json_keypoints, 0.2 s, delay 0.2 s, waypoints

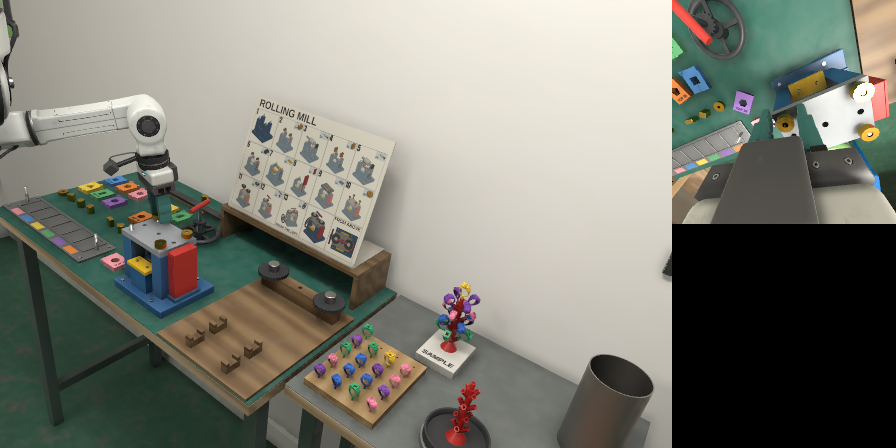R 703 162 159, 10 -1 -99, -11 -99 0, 36. Base. Camera 179 -851 741, 66 59 -46, 71 -70 12
{"arm": {"points": [690.6, 163.3, 278.8, 706.0, 189.4, 159.4, 699.8, 133.8, 159.5]}, "base": [0.0, 0.0, 0.000]}

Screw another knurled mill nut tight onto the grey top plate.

{"arm": {"points": [696.6, 162.6, 279.3, 691.6, 190.1, 159.3, 701.4, 135.0, 159.4]}, "base": [-0.1, 0.0, 0.000]}
